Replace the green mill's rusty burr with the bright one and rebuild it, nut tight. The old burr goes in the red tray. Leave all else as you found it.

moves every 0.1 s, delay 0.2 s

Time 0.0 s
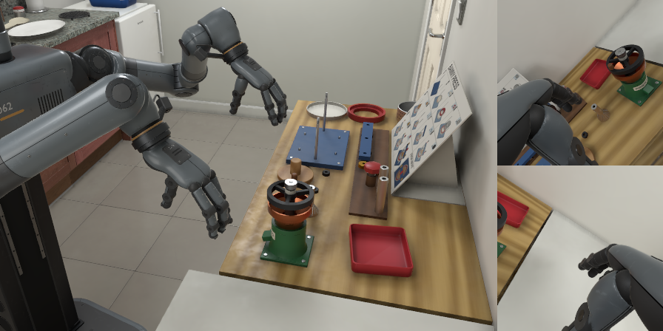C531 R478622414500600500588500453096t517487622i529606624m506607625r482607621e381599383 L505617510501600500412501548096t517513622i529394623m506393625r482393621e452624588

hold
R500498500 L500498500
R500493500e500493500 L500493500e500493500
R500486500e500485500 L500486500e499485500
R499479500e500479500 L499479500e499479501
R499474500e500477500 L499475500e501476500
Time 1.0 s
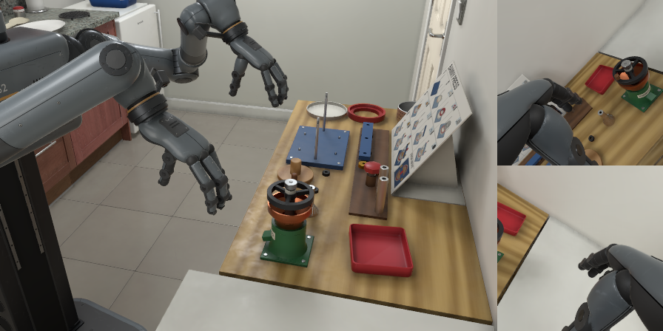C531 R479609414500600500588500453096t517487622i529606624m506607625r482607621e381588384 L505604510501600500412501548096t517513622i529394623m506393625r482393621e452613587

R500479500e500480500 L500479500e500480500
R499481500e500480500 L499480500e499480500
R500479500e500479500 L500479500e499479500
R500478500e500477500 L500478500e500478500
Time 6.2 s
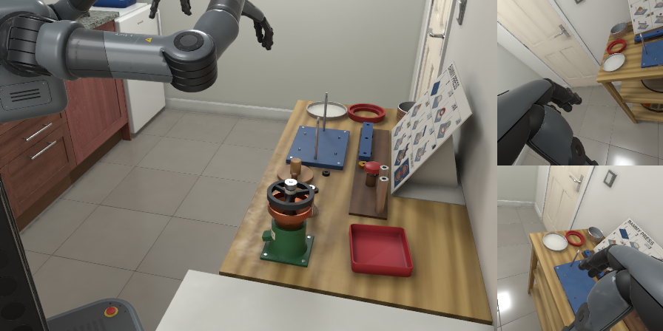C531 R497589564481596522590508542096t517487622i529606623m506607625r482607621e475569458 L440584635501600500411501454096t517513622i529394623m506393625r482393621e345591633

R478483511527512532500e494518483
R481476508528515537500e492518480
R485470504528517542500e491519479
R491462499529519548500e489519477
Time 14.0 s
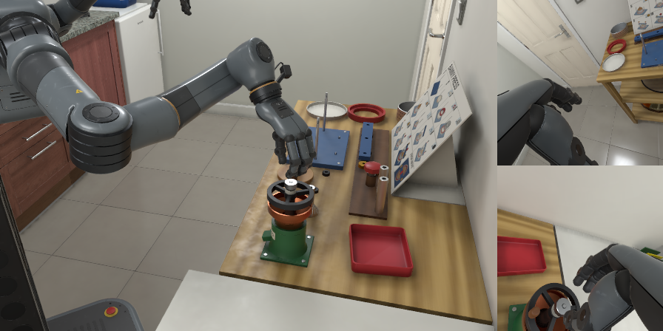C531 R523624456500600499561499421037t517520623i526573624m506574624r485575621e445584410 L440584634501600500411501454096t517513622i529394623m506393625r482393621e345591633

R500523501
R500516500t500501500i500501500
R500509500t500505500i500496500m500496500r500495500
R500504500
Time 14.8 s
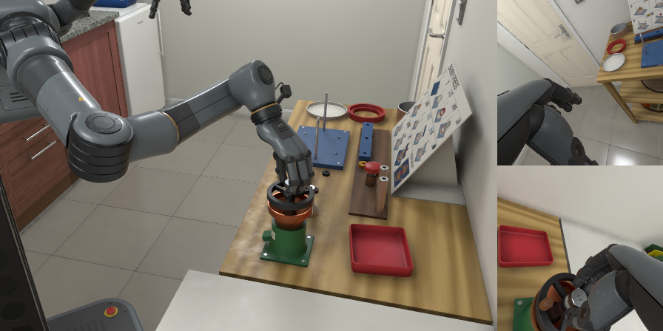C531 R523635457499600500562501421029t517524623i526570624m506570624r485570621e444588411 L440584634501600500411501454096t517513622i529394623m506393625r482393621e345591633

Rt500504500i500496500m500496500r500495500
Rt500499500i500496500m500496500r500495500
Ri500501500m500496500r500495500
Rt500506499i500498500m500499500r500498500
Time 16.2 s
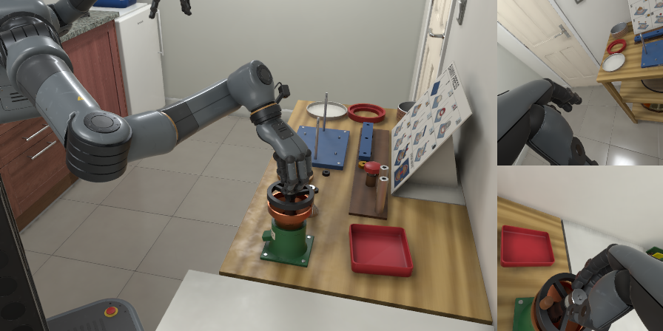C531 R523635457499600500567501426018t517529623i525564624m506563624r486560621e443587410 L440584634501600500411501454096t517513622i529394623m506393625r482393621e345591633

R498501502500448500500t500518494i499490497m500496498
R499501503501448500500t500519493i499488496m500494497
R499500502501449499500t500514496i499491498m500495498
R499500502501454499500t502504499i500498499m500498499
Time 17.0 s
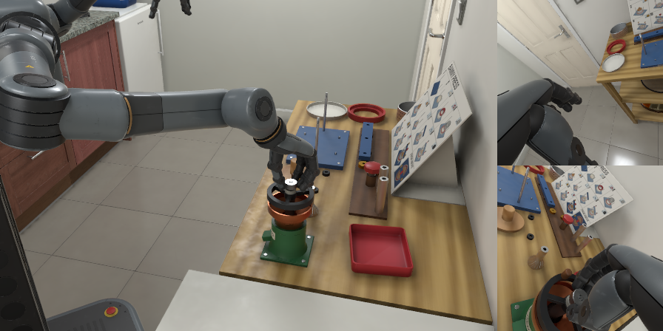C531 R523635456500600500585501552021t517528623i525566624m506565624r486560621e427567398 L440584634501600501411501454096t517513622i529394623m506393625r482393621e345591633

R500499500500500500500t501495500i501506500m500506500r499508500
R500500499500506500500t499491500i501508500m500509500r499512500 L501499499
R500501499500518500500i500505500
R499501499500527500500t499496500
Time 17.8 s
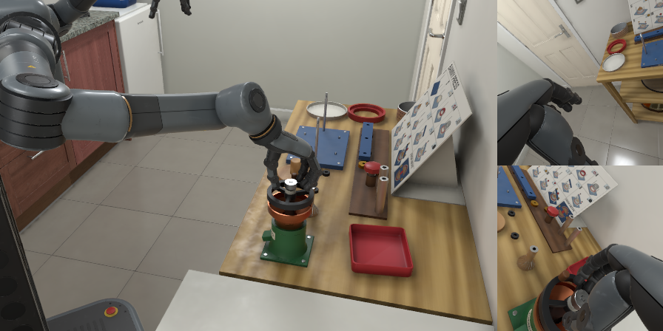C531 R523634456500600500597500524040t517518624i526575624m506575624r485575621e427567398 L440584634501600500411501454096t517513622i529394623m506393625r482393621e345591633

R500500500500500500500
hold
hold
Re499507500
R500500499e495519499
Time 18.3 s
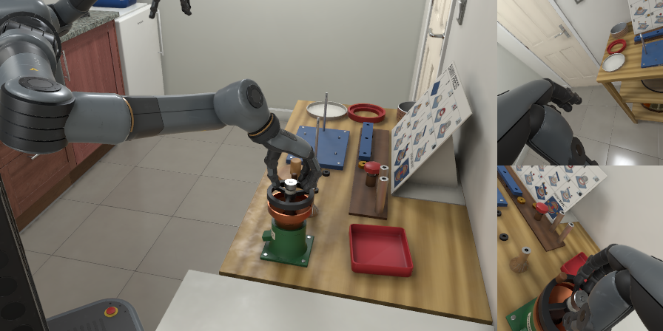C531 R523634457500600500598500517041t517518624i526575624m506575624r485575621e428569398 L440584634501600501411501454096t517513622i529394623m506393625r482393621e345591633

Re494528500
Re495531502
R501499500e496531504
Re496522503
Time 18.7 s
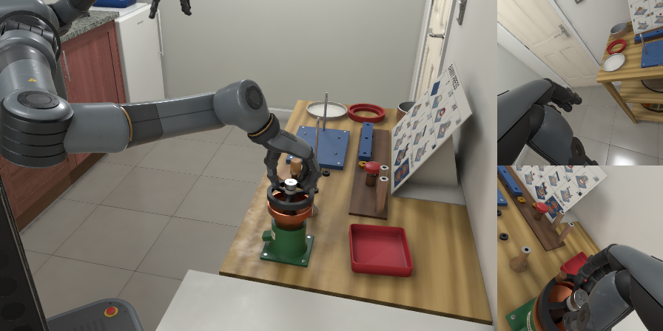C531 R522635456500600500598500517041t517518624i526575624m506575624r485575621e426576398 L440584634501600500411501454096t517513622i529394623m506393625r482393621e345591633

hold
hold
R501500500
R511500496500500499500
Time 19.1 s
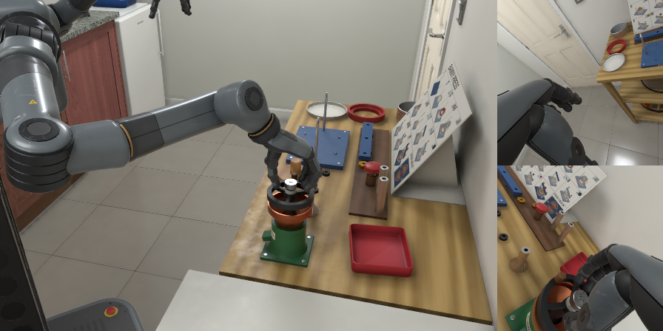C531 R523635456499600500598501517041t517518624i526575624m506575624r485575621e425585399 L440584634501600500411501454096t517513622i529394623m506393625r482393621e345591633

R521500491
R521500491
R516499495t500504500
R513499501t501508499
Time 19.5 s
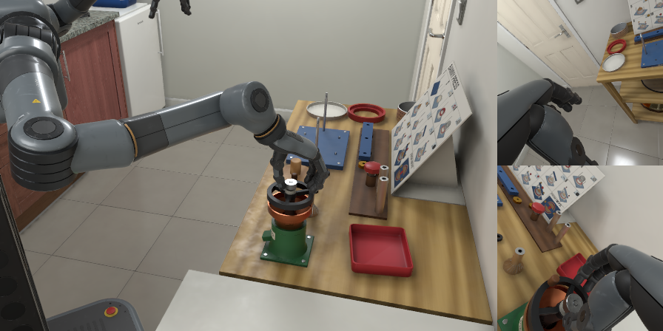C531 R527635455500600500598500518044t517515624i526575624m506575624r485575621e427584400 L439584634501600500411501454096t517513622i529394623m506393625r482393621e345591633

R511499506t502509499
R508499511t504509499 L500501502
R504499515t505507500
R498500516t506503501
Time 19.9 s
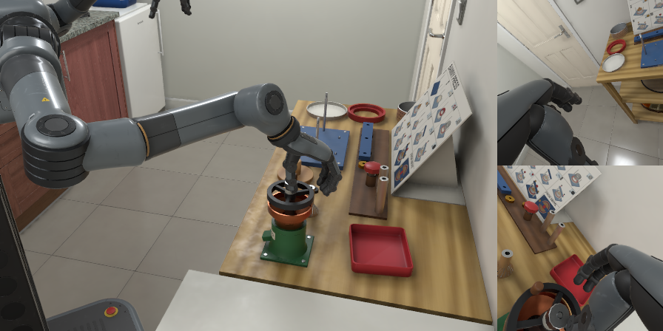C531 R532635453500600500598500518042t513516623i526575624m506575624r485575621e431584402 L440584634501600501411501454096t517513622i529394623m506393625r482393621e345591633

R493501514
R489501510t504495501
R488501504t502493501 L500499499
R488501499t500493501 L500499498
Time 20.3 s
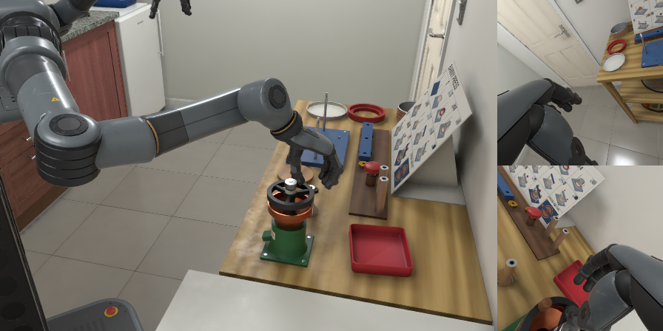C531 R533634460500600500598500518033t518526623i526575624m506575624r485575621e434585404 L440584635501600500411501454096t517513622i529394623m506393625r482393621e345591633

R489501496t498493501
R492501491t497493500 L500500499
R495500487499500500500t496494500
R500500485t494495500
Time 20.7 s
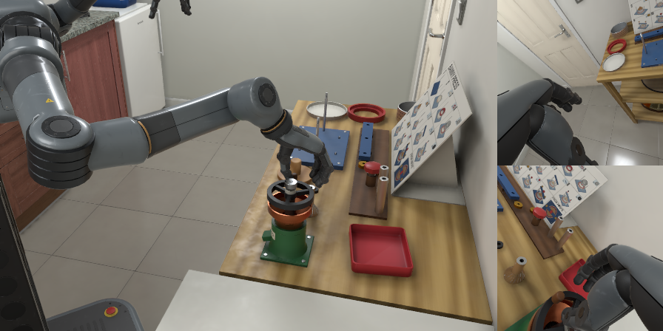C531 R529634460500600500598500518037t521521624i526575624m506575624r485575621e431585402 L440584635501600500411501454096t517513622i529394623m506393625r482393621e345591633

R505500485t493499500
R509501488t494503499
R512500494t496506499 L501500500
R512499499t498507499
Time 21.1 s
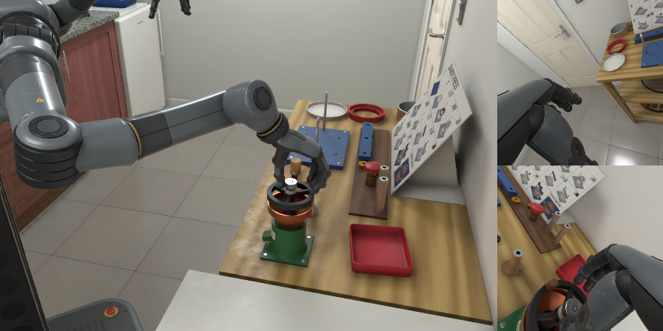C531 R527634455500600499599500517048t518511624i526575624m506575624r485575621e428585401 L439584634501600500411501454096t517513622i529394623m506393625r482393621e345591633

R511499505t500506500e510497504
R508499509t502506500 L499500501
R505499512t504506500 L499500501
R501500514t506505500 L499500501
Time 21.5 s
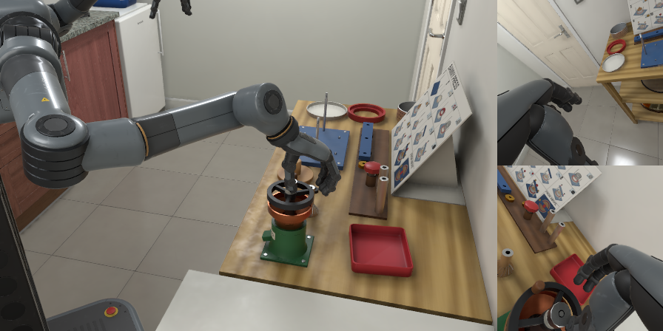C531 R532635453500600499598500517043t512516623i526575624m506575624r485575621e431584402 L440584634501600500411501454096t517513622i529394623m506393625r482393621e346591633

R497500516t508502501
R491501514t508498501
R487502509t506494502
R486502501t503493501 L500499499
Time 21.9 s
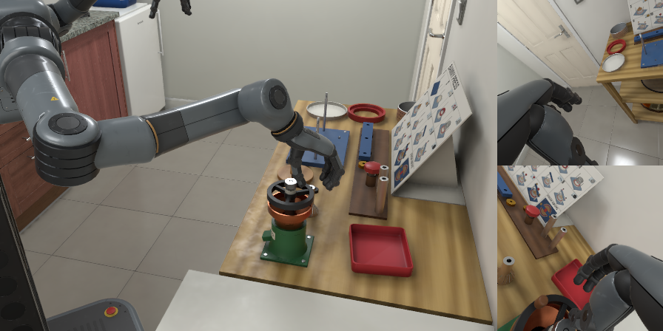C531 R534634458500600499598500518032t514526622i526575624m506575624r485575621e434584404 L440584634501600501411501454096t517513622i529394623m506393625r482393621e345591633

R488501496t501492501
R491501492t499493500
R494500489t497494500 L501500499
R498500487t495496500
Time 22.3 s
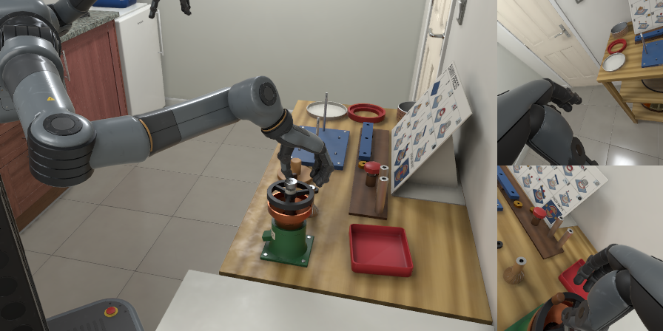C531 R529635461500600499598500518038t521521624i526575624m506575624r485575621e432585402 L439584635501600500411501454096t517513622i529394623m506393625r482393621e345591633

R502500485t494499500 L500500499
R507500487t494502500
R511500491t495505499 L500500499
R513499497t497507499
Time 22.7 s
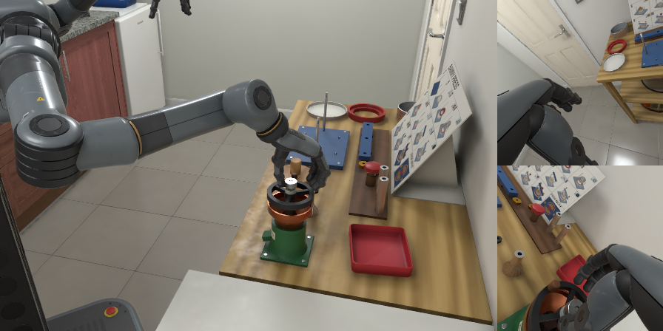C531 R527634456500600499598500517047t520512624i526575624m506575624r485575621e428584400 L440584635501600500411501454096t517513622i529394623m506393625r482393621e345591633

R512500502t499507499
R510499507t501507500
R507499511t503506500e510499505 L499500501
R503499514t505506500e508499504
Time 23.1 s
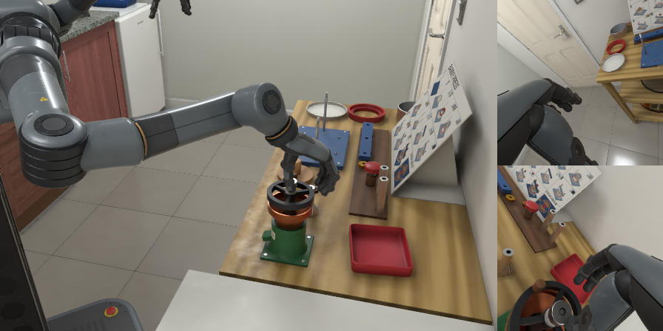C531 R531635453500600499598500517044t513515623i526575624m506575624r485575621e431584401 L440584634501600501411501454096t517513622i529394623m506393625r482393621e345591633

R498500516t507503501
R493501515t507499501
R489502512t507494501
R486502505t504492501
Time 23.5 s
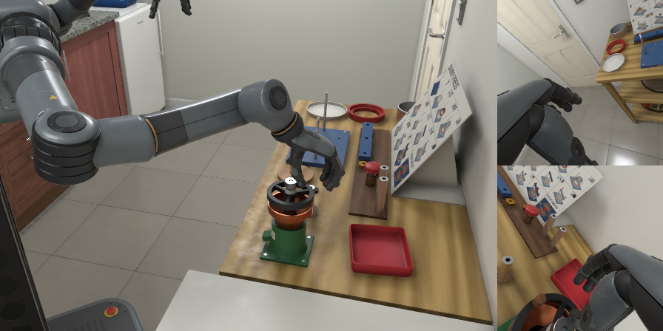C531 R534634458500600499598500518032t513526622i526575624m506575624r485575621e434583403 L440584634501600501411501454096t517513622i529394623m506393625r482393621e345591633

R486501498t502492501 L500499498
R489501493t500493501 L501499498
R493501490t498494501
R497500488t496495500 L501500500
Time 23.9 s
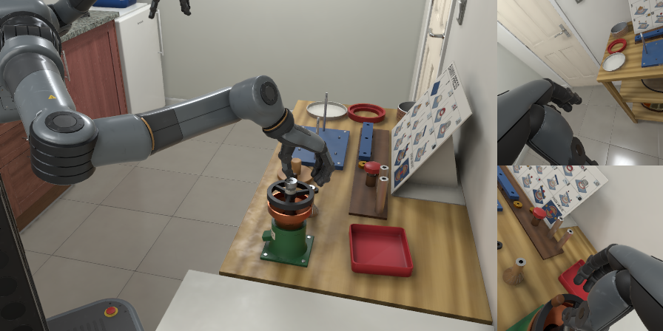C531 R529634461500600499598500518037t521521623i526575624m506575624r485575621e432584402 L439584635501600500411501454096t517513622i529394623m506393625r482393621e345591633

R501500486t494497500
R505500486t494501499
R507501489t494505499 L500499499
R499500493t497507499 L500500499
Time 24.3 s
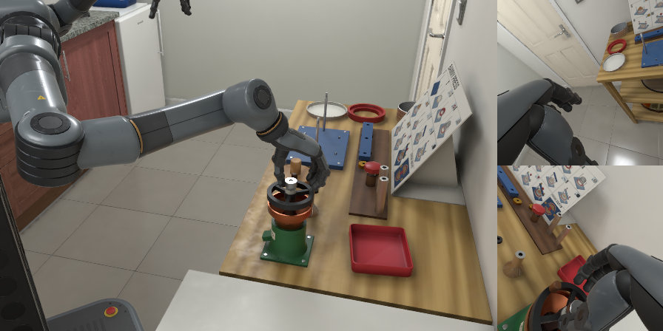C531 R527634457500600499598500517047t520512624i526575624m506575624r485575621e429583400 L440584635501600500411501454096t517513622i529394623m506393625r482393621e345591633

R488499497t498507500
R484496505t500505500
R487493511t502502500i500498500m500497500r500497500e495497497
R494496509t502505500i500496500m500495500r500495500e500496499 L499500501
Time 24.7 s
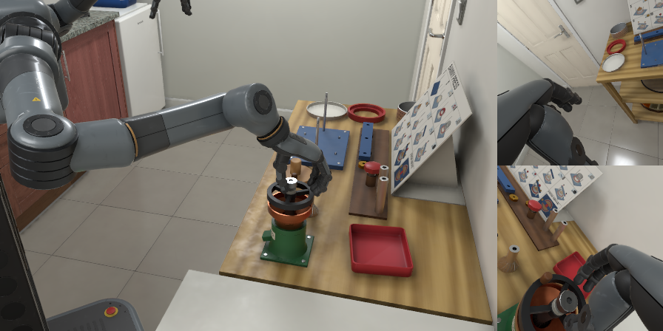C531 R526635453500600500598500517041t515517623i526575624m506575624r485575621e426583399 L440584634501600501411501454096t517513622i529394623m506393625r482393621e345591633

R499500504m500495500r500495500
Rt501504500i500496500m500495500r500495500 L501500500
R500501499t500504500i500496500m500495500r500495500 L501499499
Rt500504500m500495500r500495500
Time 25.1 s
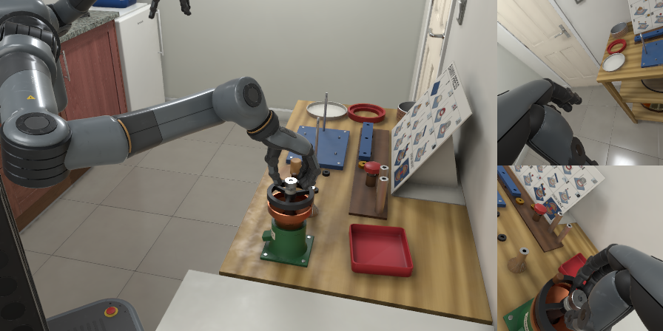C531 R523633456501600499598500517033t516522623i526572624m506571624r485571621e425582399 L439584635501600500411501454096t517513622i529394623m506393625r482393621e345591633

Rt500504500i500497500m500495500r500495500
Rt500504500i500497500m500495500r500495500
Rt500504500i500496501m500500499r500495500
Rt500499500m500501499r500495500
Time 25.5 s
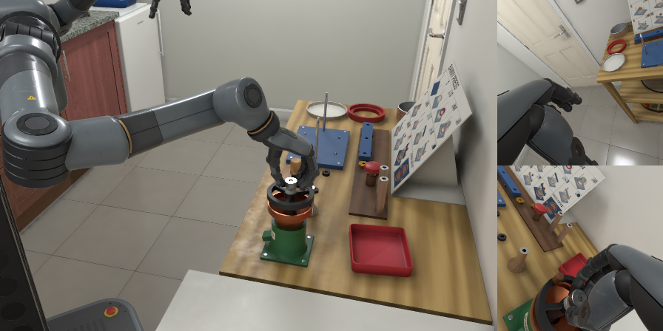C531 R523633456500600499598500517024t517527624i525568624m506566625r486564621e425583399 L440584634501600500411501454096t517513622i529394623m506393625r482393621e345591633

Rt500499500i500495500r500495500
Ri499493500r500495500
Rt500503499i500497499r500501500
Rt501507498i500496498m500499499
